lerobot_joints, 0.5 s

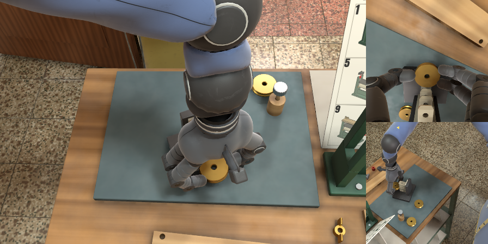R joints 117 31 -120 117 -67 14 -98, 672 -129 50, -1 -1 -100, 2 -100 1, 42, tips 0 -34 159, 15 30 160, -15 31 160. Torso joints 611. Camera 907 -217 642, -50 9 -86, 29 95 -7
{"j1.pos": 117.2, "j2.pos": 31.1, "j3.pos": -120.1, "j4.pos": 117.3, "j5.pos": -66.6, "j6.pos": 13.8, "j7.pos": -98.1, "grip.pos": 28, "thumb_x.pos": 0.0, "thumb_y.pos": -34.1, "thumb_z.pos": 158.6, "index_x.pos": 15.2, "index_y.pos": 30.4, "index_z.pos": 159.6, "middle_x.pos": -15.2, "middle_y.pos": 31.0, "middle_z.pos": 159.8, "t1.pos": 610.9}

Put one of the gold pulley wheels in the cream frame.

{"j1.pos": 117.8, "j2.pos": 32.1, "j3.pos": -119.5, "j4.pos": 122.0, "j5.pos": -66.6, "j6.pos": 12.7, "j7.pos": -94.6, "grip.pos": 18, "thumb_x.pos": 0.0, "thumb_y.pos": -24.9, "thumb_z.pos": 155.8, "index_x.pos": 15.2, "index_y.pos": 23.8, "index_z.pos": 157.4, "middle_x.pos": -15.2, "middle_y.pos": 24.2, "middle_z.pos": 157.3, "t1.pos": 611.4}
